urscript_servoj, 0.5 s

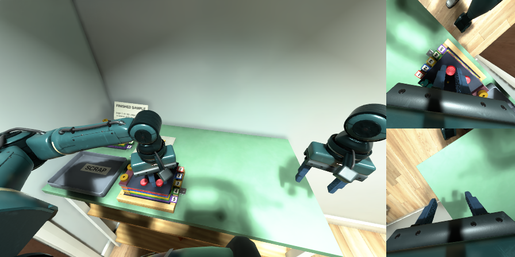R joints 100 55 -102 110 94 -84 64, 434 -240 938, 1 0 -100, 16 99 0, 68. L joints 62 55 -66 132 79 -101 107, 331 199 904, -1 0 -100, -58 81 1, 23. Torso joints 369. Base. Camera 112 25 1310, 76 22 -61, 28 -96 0
servoj([1.7500, 0.9561, -1.7862, 1.9210, 1.6379, -1.4699, 1.1148]) # right
rq_move(98) # right
servoj([1.0810, 0.9673, -1.1492, 2.2954, 1.3828, -1.7589, 1.8728]) # left
rq_move(203) # left
set_torso([0.369])
set_base([0.000, 0.000, 0.0000])

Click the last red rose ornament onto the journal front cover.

servoj([1.7496, 0.9536, -1.7862, 1.9174, 1.6387, -1.4703, 1.1136]) # right
servoj([1.0502, 0.9679, -1.1689, 2.2890, 1.3409, -1.7319, 1.8642]) # left
rq_move(230) # left
set_base([0.000, 0.000, -0.0002])
